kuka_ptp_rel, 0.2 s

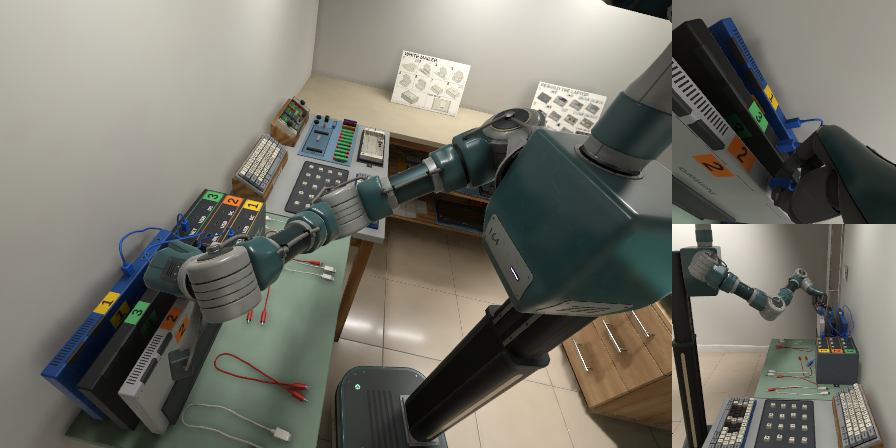R joints 54 0 -56 79 -9 -113 43, 609 0 231, -4 -50 -87, 97 -22 9, 0, tips 14 39 123, 16 58 126, 7 45 63, -10 43 56, -22 42 51. Torso joints 793. Base. Camera 440 328 716, -14 -72 -68, -99 4 16

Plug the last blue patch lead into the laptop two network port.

PTP_REL {A1 -0.94, A2 0.91, A3 -1.54, A4 2.10, A5 -1.72, A6 0.93, A7 0.92}
SET_thumb({thumb_x 0.6, thumb_y 2.6, thumb_z -1.3})
SET_index({index_x 1.0, index_y -3.8, index_z -1.9})
